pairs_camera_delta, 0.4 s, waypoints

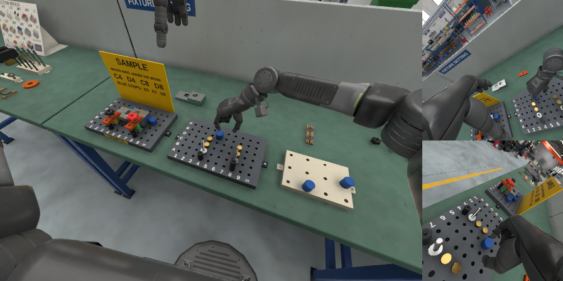R 57 -43 615, 0 63 78, -98 -14 12, 25, tips 15 19 124, 15 74 126, 6 43 69, -10 41 59, -22 40 54. L -74 -218 329, 0 64 77, -20 76 -62, 96, tips 15 12 123, 21 -106 124, 4 -106 125, -13 -107 122, -28 -104 102. Base. Head 12 50. Camera 545, 0 -63 -77

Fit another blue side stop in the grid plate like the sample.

R: position x=+118 y=+55 z=-74 rotation rx=-0.3 ry=-2.7 rz=-2.6 grip=+1 thumb thumb_x=+0 thumb_y=+0 thumb_z=+0 index index_x=+0 index_y=+0 index_z=+0 middle middle_x=+0 middle_y=+0 middle_z=+5 ring ring_x=+0 ring_y=-1 ring_z=+6 little little_x=+0 little_y=-1 little_z=+5 | L: position x=+2 y=+0 z=+0 rotation rx=+0.0 ry=-0.1 rz=+0.1 | base forward=+0 left=+0 turn_left=+0.0 | head pan=-0.1 tilt=-0.1
